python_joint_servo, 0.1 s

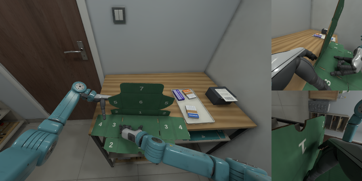R joints 34 25 -71 111 -14 -46 -15, 459 14 11, 82 -6 -56, 8 100 0, 73, tips 15 -13 123, 16 107 123, 6 43 75. L joints 53 15 -22 55 80 -90 -21, 525 111 60, -59 -43 -68, -65 76 8, 96, tips 15 12 123, 21 -96 126, 4 -106 125. Torso joints 269. Base. Head -2 42. Camera 165 -3 550, 74 -3 -67, -4 -100 0
right.servo_j([0.595, 0.434, -1.246, 1.942, -0.236, -0.811, -0.264])
right.gripper.move(0.073)
right.move_thumb(0.015, -0.013, 0.123)
right.move_index(0.016, 0.107, 0.123)
right.move_middle(0.006, 0.043, 0.075)
left.servo_j([0.933, 0.269, -0.390, 0.956, 1.389, -1.574, -0.358])
left.gripper.move(0.096)
left.move_thumb(0.015, 0.012, 0.123)
left.move_index(0.021, -0.096, 0.126)
left.move_middle(0.004, -0.106, 0.125)
torso.move(0.269)
base.move(0.000, 0.000, 0.000)
head.move(-0.039, 0.737)

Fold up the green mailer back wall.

right.servo_j([0.583, 0.432, -1.245, 1.911, -0.238, -0.798, -0.249])
right.gripper.move(0.058)
right.move_thumb(0.035, -0.005, 0.125)
right.move_index(0.021, 0.097, 0.127)
right.move_middle(0.006, 0.043, 0.074)
left.servo_j([0.890, 0.266, -0.341, 0.957, 1.411, -1.521, -0.274])
left.move_index(0.020, -0.095, 0.126)
